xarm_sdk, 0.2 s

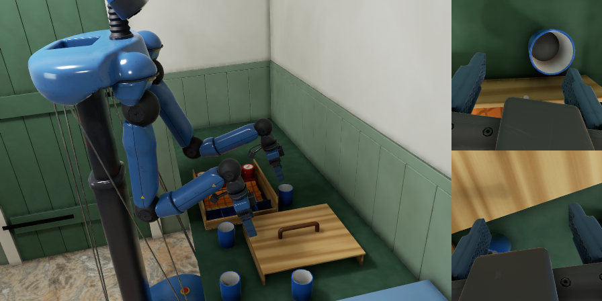R 383 -270 153, 26 -2 -97, -9 -100 0, 91. L 572 83 137, 28 -3 -96, -13 -99 -1, 89. Base. Camera 231 -1323 955, 7 90 -44, 99 -12 -8
right.set_servo_cartesian([383.4, -270.1, 153.0, -179.9, -14.9, -5.1])
right.set_gripper_position(822)
left.set_servo_cartesian([572.1, 82.6, 136.6, -179.4, -16.0, -7.8])
left.set_gripper_position(809)
base.move(0.0, 0.0, 0.0)

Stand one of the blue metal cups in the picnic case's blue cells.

right.set_servo_cartesian([383.4, -270.0, 153.0, -179.9, -14.9, -5.1])
left.set_servo_cartesian([588.1, 54.0, 115.1, -179.9, -15.0, -9.6])
